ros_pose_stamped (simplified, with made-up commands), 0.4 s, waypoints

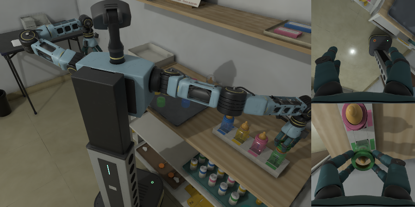R 106 -773 159, 0 0 -100, 75 -66 0, 39, tips 19 -27 130, 19 28 131, -19 27 131, -19 -28 131. L 329 341 290, 0 0 -100, 0 -100 0, 112, tips 19 66 131, 19 -66 131, -19 -66 131, -19 66 131. Base. Camera -681 -446 893, 73 27 -62, 34 -94 0
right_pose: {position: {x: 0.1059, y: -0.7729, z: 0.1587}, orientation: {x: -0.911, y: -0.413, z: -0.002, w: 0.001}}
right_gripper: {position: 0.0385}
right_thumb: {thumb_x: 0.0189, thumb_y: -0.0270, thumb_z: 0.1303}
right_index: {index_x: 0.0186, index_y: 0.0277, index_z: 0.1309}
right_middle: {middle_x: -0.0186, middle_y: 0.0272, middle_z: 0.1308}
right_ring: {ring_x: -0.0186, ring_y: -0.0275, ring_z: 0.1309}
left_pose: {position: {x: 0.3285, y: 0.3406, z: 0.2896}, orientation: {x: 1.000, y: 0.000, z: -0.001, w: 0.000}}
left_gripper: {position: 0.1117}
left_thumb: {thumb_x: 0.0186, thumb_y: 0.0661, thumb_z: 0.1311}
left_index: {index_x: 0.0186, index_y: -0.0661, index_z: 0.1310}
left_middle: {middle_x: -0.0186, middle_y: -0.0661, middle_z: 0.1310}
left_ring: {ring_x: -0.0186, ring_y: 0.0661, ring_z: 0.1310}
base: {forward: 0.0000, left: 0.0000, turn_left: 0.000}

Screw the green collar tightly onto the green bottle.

right_pose: {position: {x: 0.1062, y: -0.7730, z: 0.1385}, orientation: {x: -0.911, y: -0.413, z: -0.002, w: 0.001}}
right_gripper: {position: 0.0236}
right_thumb: {thumb_x: 0.0189, thumb_y: -0.0135, thumb_z: 0.1268}
right_index: {index_x: 0.0206, index_y: 0.0057, index_z: 0.1239}
right_middle: {middle_x: -0.0166, middle_y: 0.0052, middle_z: 0.1238}
right_ring: {ring_x: -0.0166, ring_y: -0.0055, ring_z: 0.1239}
left_pose: {position: {x: 0.3286, y: 0.3405, z: 0.2895}, orientation: {x: 1.000, y: 0.000, z: -0.001, w: 0.000}}
